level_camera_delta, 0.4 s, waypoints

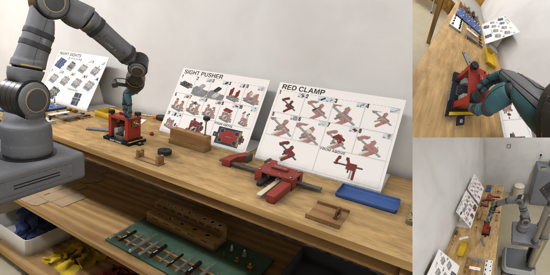R -265 303 1265, 0 100 0, -38 0 92, 35, tips 13 16 105, 20 63 105, 6 62 105. Base. Camera 422, 2 28 96, 100 -7 0

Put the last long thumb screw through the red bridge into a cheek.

R516466499500515500508t501496500i500503500m500505500 B500500500
